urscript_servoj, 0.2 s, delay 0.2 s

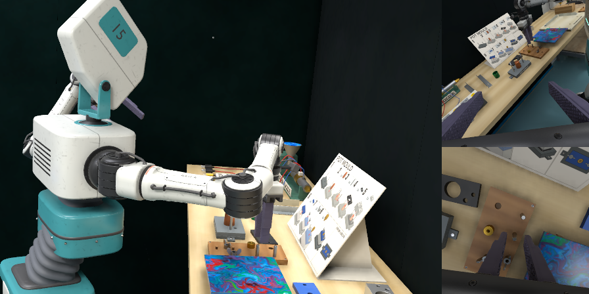R joints 91 56 -78 100 -87 102 61, 463 -293 977, 0 0 -100, -27 -96 0, 34. L joints -4 68 62 112 -48 100 -40, 314 341 1199, 42 -77 -48, -91 -35 -22, 128. Torso joints 340. Base. Camera -412 -1364 1493, 54 82 -19, 84 -54 8
servoj([1.5842, 0.9708, -1.3646, 1.7508, -1.5270, 1.7837, 1.0615]) # right
rq_move(188) # right
servoj([-0.0669, 1.1857, 1.0741, 1.9602, -0.8344, 1.7400, -0.6921]) # left
rq_move(0) # left
set_torso([0.340])
set_base([0.000, 0.000, 0.0000])

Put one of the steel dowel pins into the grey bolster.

servoj([1.5605, 0.9742, -1.3729, 1.7615, -1.5452, 1.7587, 1.0631]) # right
set_base([0.000, 0.000, -0.0001])
